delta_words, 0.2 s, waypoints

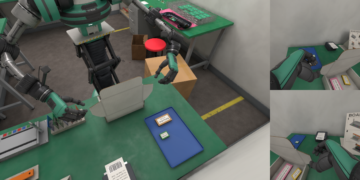R -241 495 309, 63 72 30, 43 0 -90, 25, tips 16 26 124, 21 66 125, 4 66 125, -12 67 122, -28 69 109. L 107 487 472, -63 71 -31, -44 1 90, 24, tips 15 -27 124, 21 -65 125, 4 -66 125, -12 -67 121, -28 -69 109. Base. Camera 692, -2 77 63, 100 3 0

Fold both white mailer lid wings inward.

R up 1 tipaway 0 close 1t500501500i500501499m499500500r500501500l500501500 L up 1 tipaway 0 open 1t500499501i500498500m500500500r500500500l500500500 B500500500
